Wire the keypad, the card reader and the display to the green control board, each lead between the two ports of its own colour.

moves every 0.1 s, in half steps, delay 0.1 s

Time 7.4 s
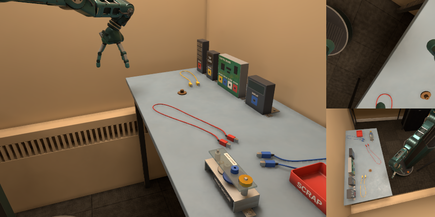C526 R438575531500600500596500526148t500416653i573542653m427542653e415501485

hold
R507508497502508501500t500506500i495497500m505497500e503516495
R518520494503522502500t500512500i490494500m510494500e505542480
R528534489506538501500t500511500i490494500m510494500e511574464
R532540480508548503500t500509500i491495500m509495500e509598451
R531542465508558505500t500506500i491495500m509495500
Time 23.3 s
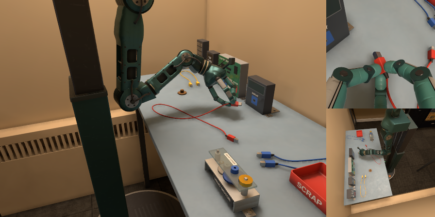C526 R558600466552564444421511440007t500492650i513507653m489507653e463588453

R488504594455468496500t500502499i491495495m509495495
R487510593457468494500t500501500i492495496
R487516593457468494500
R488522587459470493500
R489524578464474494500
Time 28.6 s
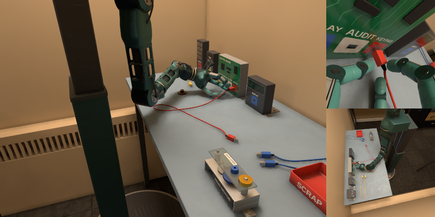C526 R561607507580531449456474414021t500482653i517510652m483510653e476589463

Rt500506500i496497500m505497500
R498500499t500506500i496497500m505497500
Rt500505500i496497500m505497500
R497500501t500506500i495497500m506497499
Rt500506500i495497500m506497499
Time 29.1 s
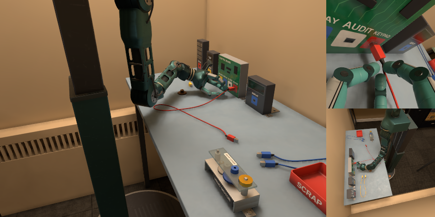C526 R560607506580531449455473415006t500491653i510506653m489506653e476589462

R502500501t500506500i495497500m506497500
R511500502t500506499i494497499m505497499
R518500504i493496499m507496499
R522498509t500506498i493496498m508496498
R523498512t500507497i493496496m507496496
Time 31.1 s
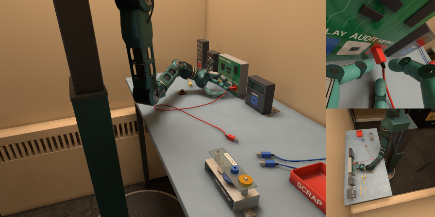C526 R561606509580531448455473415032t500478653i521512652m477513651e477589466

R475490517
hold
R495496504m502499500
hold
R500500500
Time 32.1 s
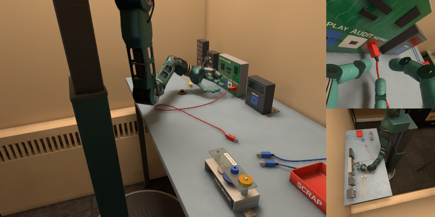C526 R556600508580527447459461418031t500476653i521512653m479512653e476589464

R497450441447474521500
R502454440442468525500
R511466441441462527500
R518478441444460526500
R526492436444458526500
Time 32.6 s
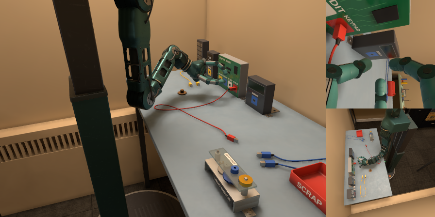C526 R557589493589522459492420440031t500476653i521512653m479512652e471589455

R531502435446456526500
R533514431451454526500
R534520430456452525500
R535524425458452521500
R537524422461454518500
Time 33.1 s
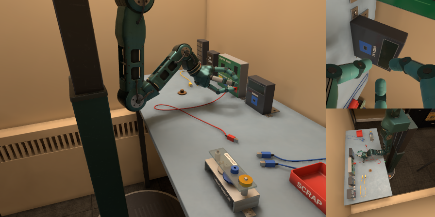C526 R564591477594530483526406479031t500476653i521512653m479512652e464588455

R536524419462454516500
R537522415463452514500
R534520408460448515500
R529518405457444516500
R523516406456444517500
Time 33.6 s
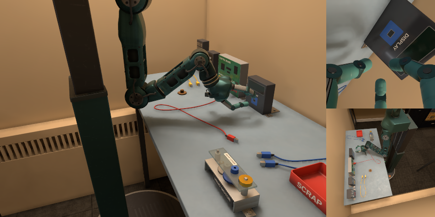C526 R574597454588544515538413532031t500476653i521512653m479512652e476589461

R521514409457444520500
R517510412459444524500
R515508415461444528500
R515506420463444533500
R517502423463444536500
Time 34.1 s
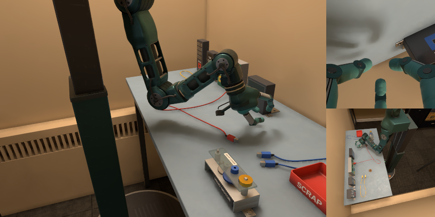C526 R578601431563570535525439576031t500476653i521512653m479512652e500585448

R518500426467444538500
R518500429471446543500
R516500432473450547500
R514500436475452548500
R506504438477452552500
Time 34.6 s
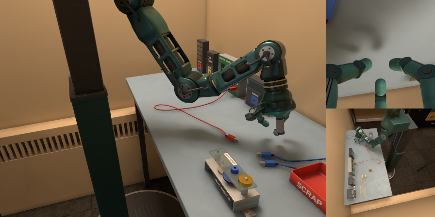C526 R581602412513594533500467594031t500476653i521512653m479512652e524570436

R499508441479454553500
R493508446484458549500
R490508456487464544500
R487506464489470536500
R486504473492476528500
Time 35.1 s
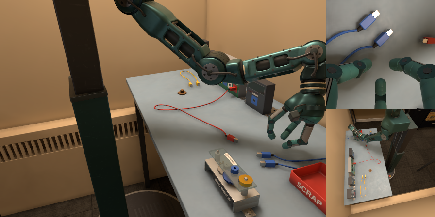C526 R579603397461591515476475594031t500476653i521512653m479512652e538555433

R488502481495482520500
R493500489496488514500
R497500493
R499500497501498503500
hold
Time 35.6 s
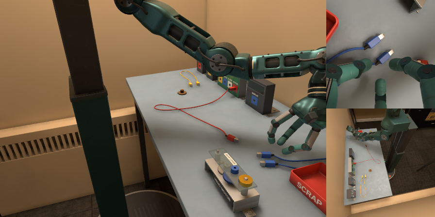C526 R576603393448585506468474591031t500476653i521512653m479512652e541551432

hold
R485506505t500502500i499499500m502499500
R469514509498500499500t500505498i494497498m505497498
R459518510t500501500i499499500m501499500
R462518507
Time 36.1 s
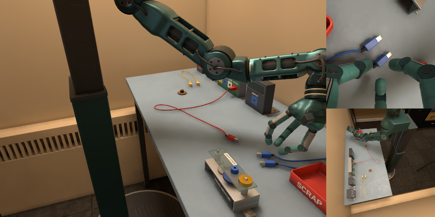C526 R573605394448585506468474591028t500478652i519511652m481511652e538555433

R475522506t500499501
R487524501
R497522501
R500518500
hold
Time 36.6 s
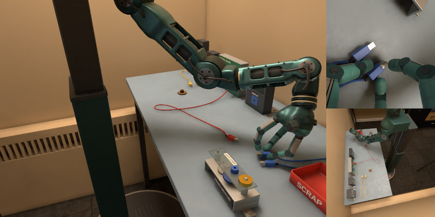C526 R568611395448585506468474591027t500478653i519511652m481511652e532562435

hold
R499502502t500499500
Rt500505500i496498500m504498500
hold
Rt500505500i496497500m504498500
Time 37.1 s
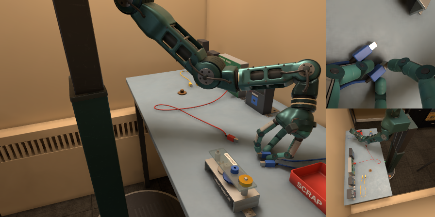C526 R568611395448585506468474591023t500481652i518510653m482510652e532562435

Rt500505500i496497500m504498500
Rt500505500i496497500m504498500
Rt500503500i495497500m502499500
Rt500499500i495497500m500500499
Rt500505498i495497497m506496497
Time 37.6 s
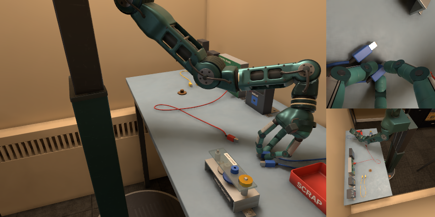C526 R568611395448585506468474591014t500486653i513507653m485508653e532562435

Rt500510495i490494493m512493494
Rt500508496i494497495m508495496
R500498500i496498498m509495496
R500492500t500508496m510494495
R500482500t500509496i497498499m511493494
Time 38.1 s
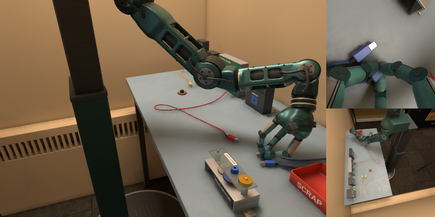C526 R568611395448585506468474591009t500487652i508505650m486508652e532562435

R500470500t500510495i496498498m512492493
R500464500t500511494i495497497m513491492
R500466500t500512494i494497497m514490492
R500476500i493496496m515489491
R500488500t500513493i492495495m516488490
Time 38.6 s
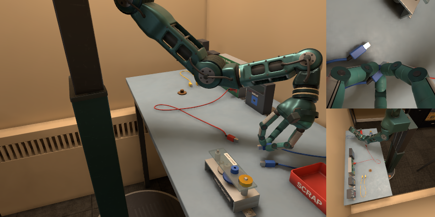C526 R568603395448585506468474591008t500487652i508504650m487508652e533561435

Rt499514493m516488490
Rt499515492i491495494m517487488
Rt499515492i490494494m517487488
Rt499516492m518486488 B498500503
Rm518486488 B493500512
Rt499516491i489494493m518485487 B485500525
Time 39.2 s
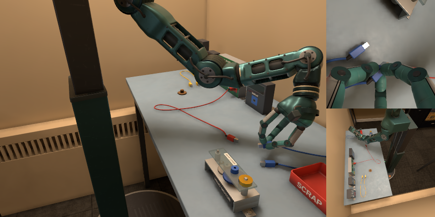C526 R568603396448585505467474591007t500488652i507504650m487508652e532561435

R497498501t499517491m519485487 B477499538
Rt499517491m519484487 B469499549
R497496501500498500500t499517490i488493493m519484486 B463498559
Rt499518490m520483486 B458497567
R500500500t499518489i488493492m520483485 B454497574
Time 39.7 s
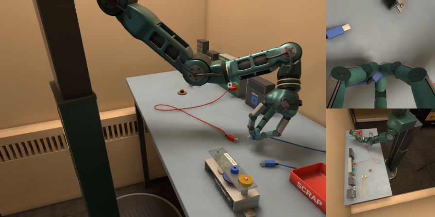C526 R563603408447585496453474584007t500488652i507504650m487507652e524561441

Rt499518490m520483485 B451497575
Rt499517490m519483485 B450496578
R498500499t499517490i489494493m519483486 B450496580
Rt499517490m519483486 B452496576
Rt499517490m519483485 B455497570
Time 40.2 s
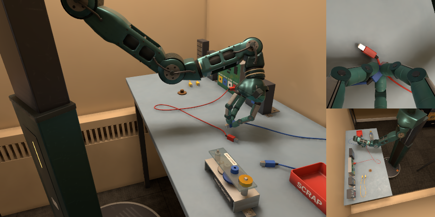C526 R547603429451585480429474565007t500488652i507504650m487507652e498561448

Rt499517490i490494493m519482485 B460497564
Rt499517490m519482485 B465498555
Rt499517490i490494494m519482486 B471498545
Rt499518490m519482486 B478499533
R503500499t498518490i491495494m519482485 B487499521
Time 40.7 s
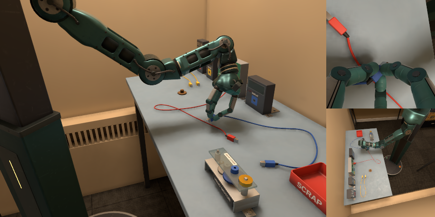C526 R535603439456585471418474551007t500488652i507504650m487507652e483561449

Rt498518490m519482485 B495499509
R503502499500502500500t498518490m519482485
R502502501t498518490i491495495m519482486
Rt498518490m519481485
Rt498518490i492495495m519481485
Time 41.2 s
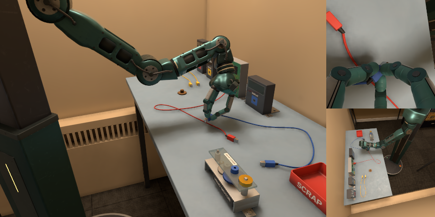C526 R534603439456585471417474550007t500488652i507504650m487507652e482561448

Rt498518490m518481485
Rt498518490m518481485
Rt498518490m518481485
Rt498518490i493496496m518481485
Rt498518490m518481485
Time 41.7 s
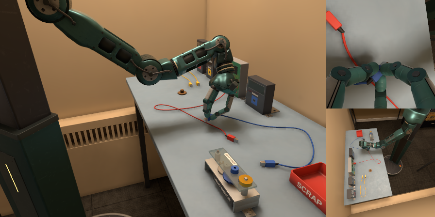C526 R534603440456585471417474550007t500488652i507504651m487507652e482561448

Rt498518490m518481485
R500500500504506498500t498518489m518480485
R503504502506514494500t498518489i494497496m518480485
R507506504511524490500t498518490m518480485
R508506505515534488500t498518490i494497497m518480485
R512506507518542486500t498518490m518480485
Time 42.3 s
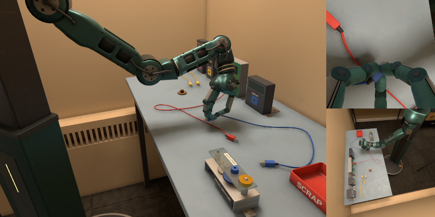C526 R535604440457589482423475559007t500488652i507504650m487507652e483561446

R515506507522546483500t498518490i494497497m518480485
R516506508522548483500t498518490m518480485
R519506507522550483500t498518490m518480485
R521504508522552483500t498518490m518480485
R522504507523552486500t498518489m518480484
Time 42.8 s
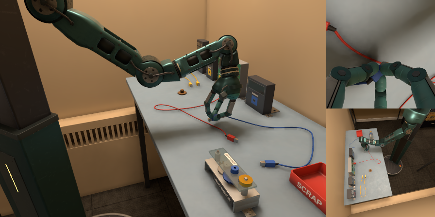C526 R540606443471594515450471581007t500488652i507504651m487507652e484561440

R524502508523552486500t498518489m518480484
R524502508523552486500t498518489m518480484
R524502508524552489500t498518489i495497497m518480484
R524502508524550489500t498518490m518480485
R522502509524550489500t498518490m518480485
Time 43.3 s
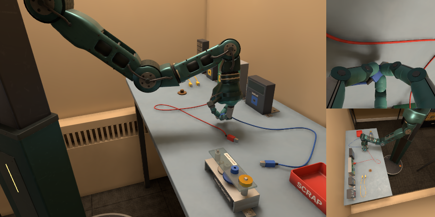C526 R547606446496590543487457589007t500488652i507504650m487507652e482563434

R521502508524552491500t498518490m518480485
R520502510525552494500t498518490m518480485
R520500510525552494500t498518490m518480485
R519500512524552496500t498518490m518480485
R517500511524554499500t498518490m518480485
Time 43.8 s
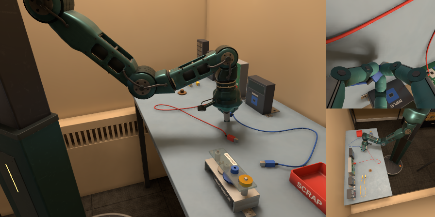C526 R552606449523580556519440578007t500488652i507504650m487507652e479567431

R517500511524554499500t498518490i495498498m518480485
R514500511525552501500t498518490m518480485
R513498510524552503500t498518490m518480485
R509498508523552505500t498518490m518480485
R506500509524552508500t498518490m518480485
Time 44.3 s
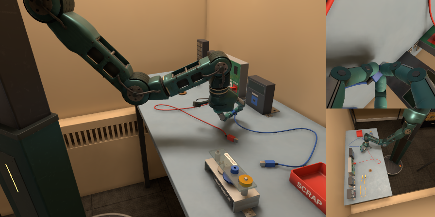C526 R557606452550568554550426546007t500488652i507504651m487507652e473571431

R505502508524552510500t498518490m518480485
R503502507523552512500t498518490m518480485
R501502503522552514500t498518489m518480485
R497500501521552515500t498518489m518480485
R494502499520552517500t498518489m518480485
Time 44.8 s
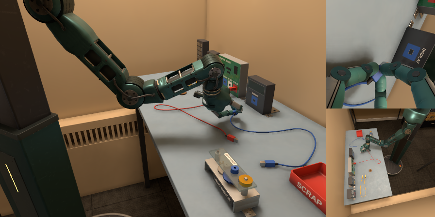C526 R559606453567563539568427502007t500488652i507504651m487507652e469574432

R489500498521550520500t498518490m518480485
R487500494520550522500t498518490i496498498m518480485
R484500492520550522500t498518490m518480485
R479500492521550523500t498518489m518480485
R476498490520548524500t498518489m518480485
